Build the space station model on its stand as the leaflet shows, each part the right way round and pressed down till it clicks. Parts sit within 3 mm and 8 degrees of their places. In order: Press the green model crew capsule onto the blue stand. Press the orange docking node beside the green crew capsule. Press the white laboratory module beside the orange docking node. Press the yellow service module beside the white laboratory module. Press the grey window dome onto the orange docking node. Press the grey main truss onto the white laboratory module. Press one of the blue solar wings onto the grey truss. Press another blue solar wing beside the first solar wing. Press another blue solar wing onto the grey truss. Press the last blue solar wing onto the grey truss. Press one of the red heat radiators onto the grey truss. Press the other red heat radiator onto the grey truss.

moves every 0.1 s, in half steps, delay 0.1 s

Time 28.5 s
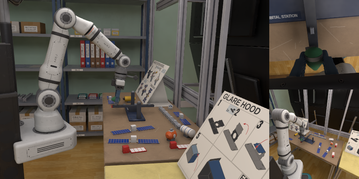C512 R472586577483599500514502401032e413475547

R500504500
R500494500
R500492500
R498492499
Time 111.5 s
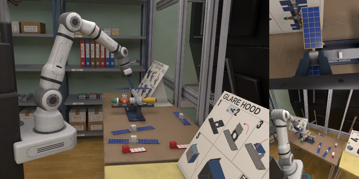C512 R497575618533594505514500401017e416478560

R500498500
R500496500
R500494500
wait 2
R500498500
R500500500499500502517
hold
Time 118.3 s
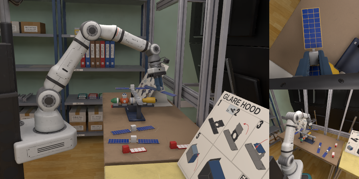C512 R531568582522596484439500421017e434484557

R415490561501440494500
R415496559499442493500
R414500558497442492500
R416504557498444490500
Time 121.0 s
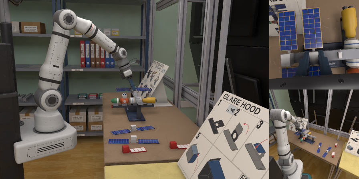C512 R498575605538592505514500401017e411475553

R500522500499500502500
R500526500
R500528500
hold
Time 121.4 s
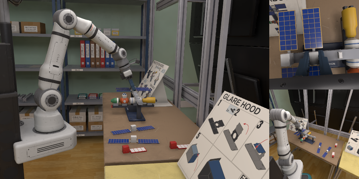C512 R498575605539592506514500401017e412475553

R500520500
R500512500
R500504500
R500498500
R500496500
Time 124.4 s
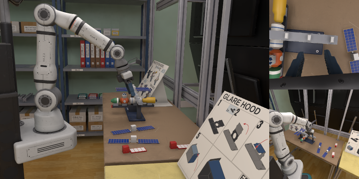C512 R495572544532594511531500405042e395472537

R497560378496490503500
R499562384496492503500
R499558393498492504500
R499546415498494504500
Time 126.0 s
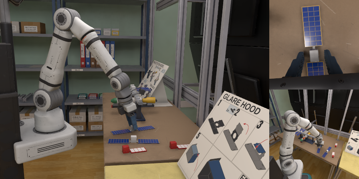C512 R498602514527596512540500409042e423478527

R502506501
hold
hold
R500500500500500500460
R500500500501500498460
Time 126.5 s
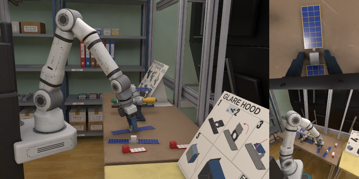C512 R498603514527596512540500409042e424478527

R500500500500500500460
hold
hold
hold
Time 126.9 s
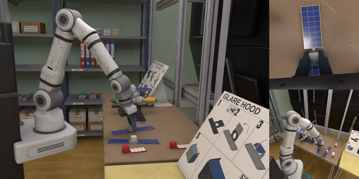C512 R498603514527596512540500409017e424478527

hold
hold
R500472500
R500442500
R497416501
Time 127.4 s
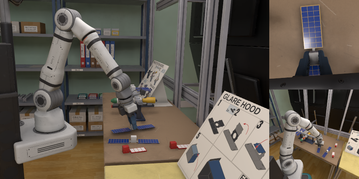C512 R499597514527596512541500409017e419477528

R499406502
R503398513500504500500
R506398529500506500500
R511404559502512501500
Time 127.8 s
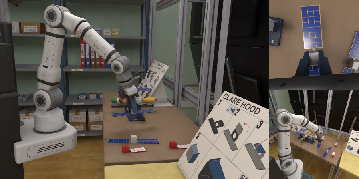C512 R499577517527596511538500408017e406473533

R514418585502516501500
R517442606501520498500
R520468619501522498500
R521498621503522499500
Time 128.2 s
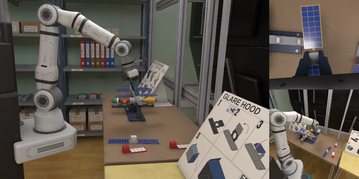C512 R502564538529596507525499403017e400472537

R521522613503520499500
R513538578503514499500
R507540541503508499500
R502526514
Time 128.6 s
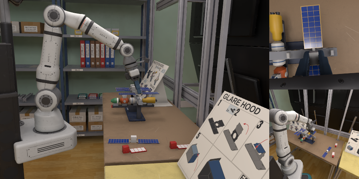C512 R505570555530595504514500401017e405473539

R500510504
hold
hold
R496504503499502502500
R495508506
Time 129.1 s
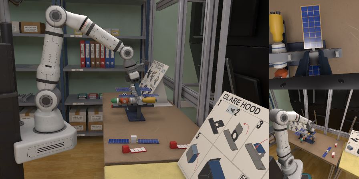C512 R505571555530595504514500401017e406473540

R497510505
R502508501
R504506500
hold
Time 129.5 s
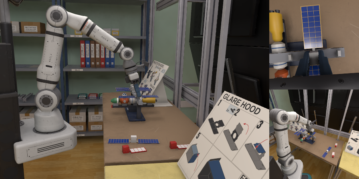C512 R505573556529596504513500401017e407473540

R500504500
R497508501
R500510500
R500508500
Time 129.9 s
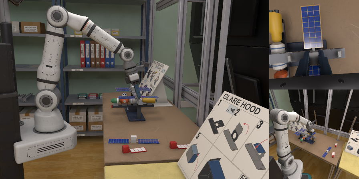C512 R505574556529596504513500401017e408474540

R500506500
hold
R500504500
hold
R500506500
R500512500
R500518500
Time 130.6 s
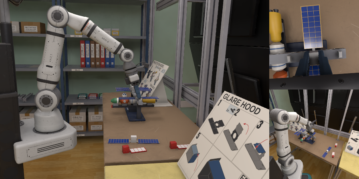C512 R505575556530595504513500401017e408474540

R500522500
R500526500
R500528500
hold
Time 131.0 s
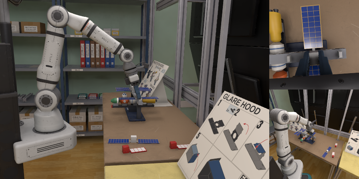C512 R505575556530595504513500401017e408473540

R500520500
R500512500
R500504500
R500498500
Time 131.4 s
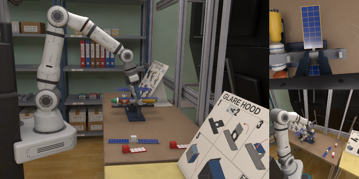C512 R505575556530595504513500401017e408474540

R500496500
R500494500
hold
hold
R500496500
R500500500499500502517
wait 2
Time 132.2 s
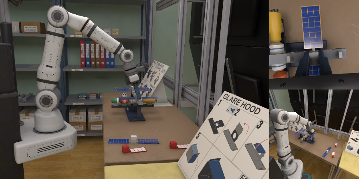C512 R505575556530595504513500401019e408474540

hold
hold
hold
hold
hold
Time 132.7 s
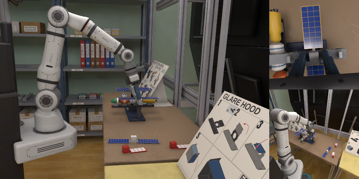C512 R505575556529596504513500401034e408474540

R496474498
R492450489500500500508
R485448453501502498500
R485462412500504500500
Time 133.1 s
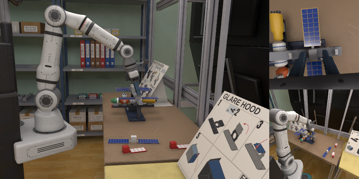C512 R503567552529596504513500401037e402473539

R485478386500506500500
R483492376498506499500
R483506371498506499500
R485518372498506499500
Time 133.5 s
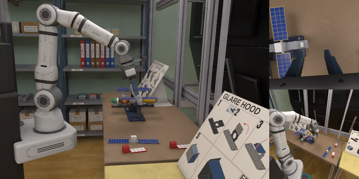C512 R500565527530595503509500400042e398472536

R486530375498506499500
R485540377498506499500
R486550379
R486556384498504499500
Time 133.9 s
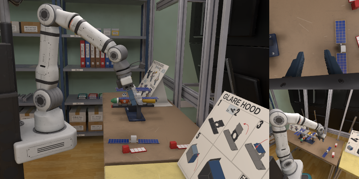C512 R497572502531595502505501400042e403473532

R488560394498506499500
R488562407
R491558440
R495550473
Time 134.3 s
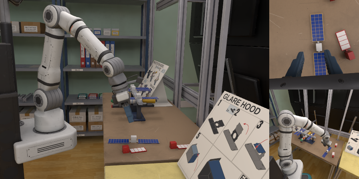C512 R495584483532595501503501400042e412475523

R498530495
R501512498500502500500
hold
hold
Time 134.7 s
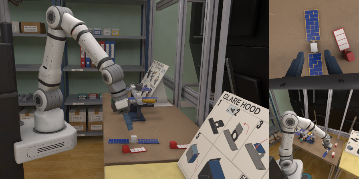C512 R495588482532595501502500400042e414476522

R506520501499500502500
R513542502
R517554502
R515552501
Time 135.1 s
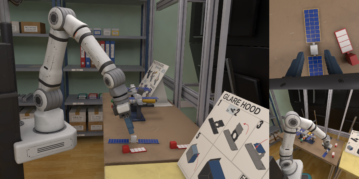C512 R497595482531595501502500400042e420478519

R513546502
R511536501
R506520501
hold
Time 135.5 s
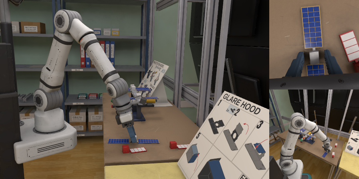C512 R499603483531595501502500400042e426481516

hold
hold
R500500500502500501460
R500500500502500501460
R500500500500500500460
